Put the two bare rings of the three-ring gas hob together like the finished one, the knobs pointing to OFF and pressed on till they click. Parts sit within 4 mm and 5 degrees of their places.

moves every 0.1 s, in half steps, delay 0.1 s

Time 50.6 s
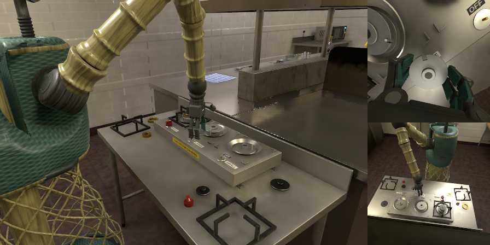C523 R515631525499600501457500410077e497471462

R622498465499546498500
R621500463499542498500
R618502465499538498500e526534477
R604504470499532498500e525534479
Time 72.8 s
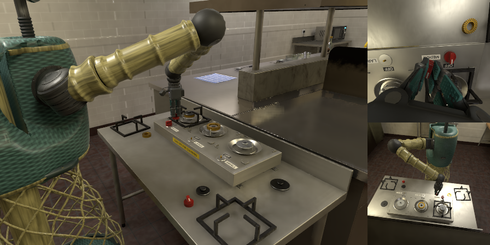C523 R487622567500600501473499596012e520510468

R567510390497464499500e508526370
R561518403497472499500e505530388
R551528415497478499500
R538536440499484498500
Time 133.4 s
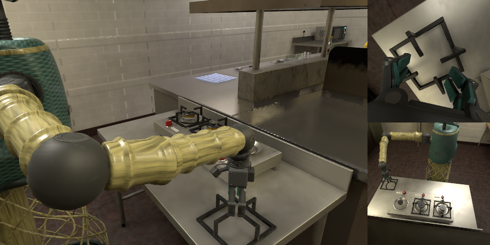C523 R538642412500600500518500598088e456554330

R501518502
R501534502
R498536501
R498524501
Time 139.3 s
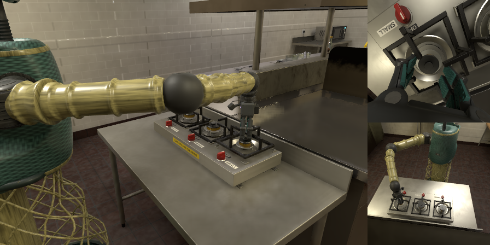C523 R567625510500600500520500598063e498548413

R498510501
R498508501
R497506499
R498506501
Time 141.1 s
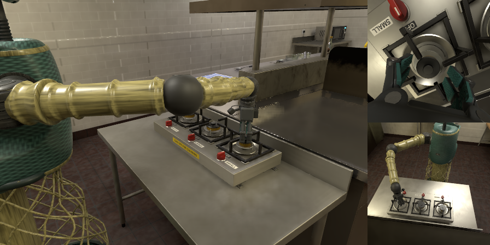C523 R567630510500600500520500598081e498550414

R499464498
R497432499501500497503e496466489
R494408501499500498507e494460489
R484392500e492452486
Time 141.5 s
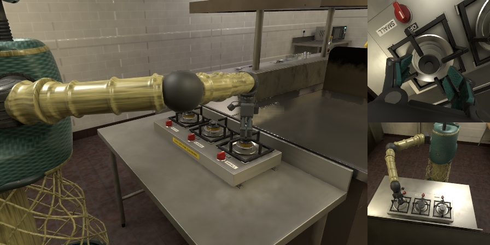C523 R567623510501600500520500598084e498546413

R469392497500500500505e491446480
R446402493e488446466
R426414490501500502505e485452456
R416436489e485464451
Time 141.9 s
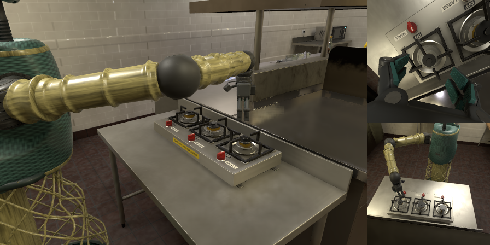C523 R560601509502600500520500598094e496535407

R414456488e486476453
R429476491e489482467
R453488494e493490479
R476496497e498498492
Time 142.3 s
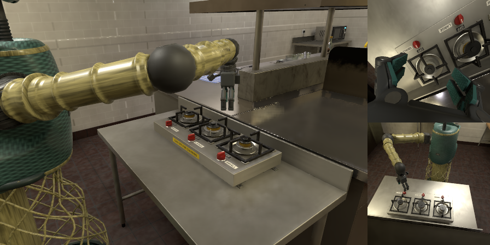C523 R543590506503600500520499598099e492528397

hold
R498502501498500501500
hold
hold
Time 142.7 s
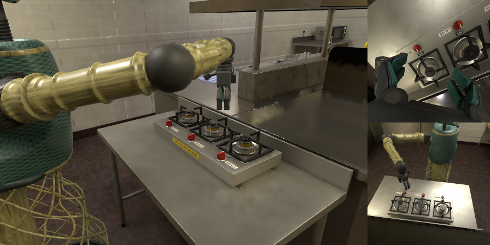C523 R541589506502600500520500598099e492528396

hold
hold
hold
R501500502
R501500502
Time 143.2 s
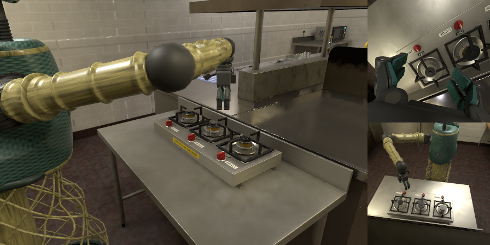C523 R541590506502600499520500598099e492528396

hold
R500500500
hold
hold
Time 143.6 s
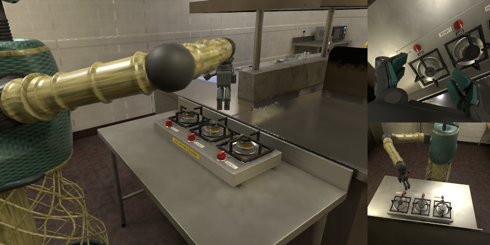C523 R541590506502600499520500598099e492528397

hold
hold
hold
hold
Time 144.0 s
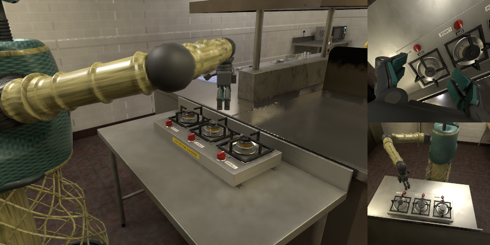C523 R541590506502600499520500598099e492528397

done
